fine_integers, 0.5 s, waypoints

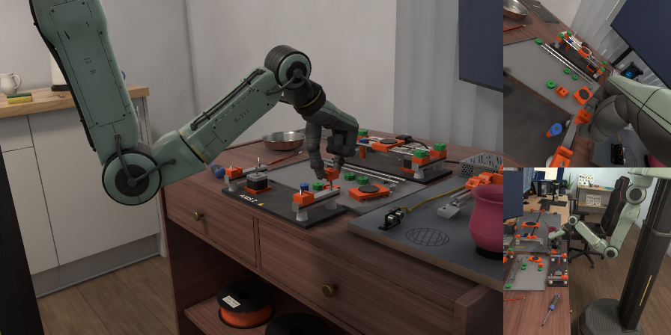R 546 -91 106, 0 0 -100, 100 6 0, 16, tips 20 31 149, 21 78 150, 9 54 76, -14 51 67. Base. Camera -92 -809 412, 50 81 -30, 84 -54 -6
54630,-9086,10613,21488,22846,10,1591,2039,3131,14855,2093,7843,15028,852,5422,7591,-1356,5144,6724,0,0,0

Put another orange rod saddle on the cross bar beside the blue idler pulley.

54622,-9154,9484,21496,22839,15,55,2241,4928,14370,2329,6165,14540,853,5432,7595,-1354,5148,6716,2,0,3
